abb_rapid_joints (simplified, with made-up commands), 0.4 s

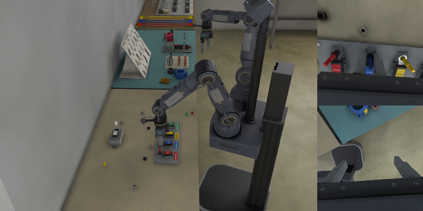R joints -12 3 -27 89 -18 83 -14, 377 -389 246, 0 0 -100, 0 -100 0, 110. L joints 29 15 1 114 -26 44 10, 354 390 33, 0 -1 -100, 35 -94 0, 17. Torso joints 497. Base. Camera -231 1576 1177, 37 -74 -57, -90 -43 -3
T_ROB_R: MoveAbsJ [-11.7,2.6,-27.0,89.3,-18.3,83.2,-13.8], v10, fine, tool0;
T_ROB_R: g_MoveTo 110.0;
T_ROB_L: MoveAbsJ [28.8,15.3,1.2,113.9,-25.8,44.4,10.4], v10, fine, tool0;
T_ROB_L: g_MoveTo 16.6;
Set_torso [497.1];
Set_base [0.0,0.0,0.0];

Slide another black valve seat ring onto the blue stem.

T_ROB_R: MoveAbsJ [-11.7,2.6,-27.0,89.4,-18.3,83.3,-13.8], v10, fine, tool0;
T_ROB_L: MoveAbsJ [28.7,15.3,1.1,113.9,-25.9,44.3,10.5], v10, fine, tool0;
T_ROB_L: g_MoveTo 26.6;
